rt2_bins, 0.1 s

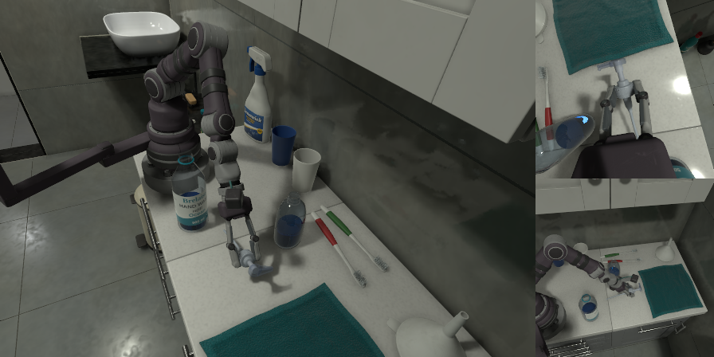R 356 -105 75, 53 -22 -82, -38 -92 1, 27. Camera 597 -366 542, -48 61 -63, 75 66 7

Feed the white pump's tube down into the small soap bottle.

0 128 131 133 123 115 127 215
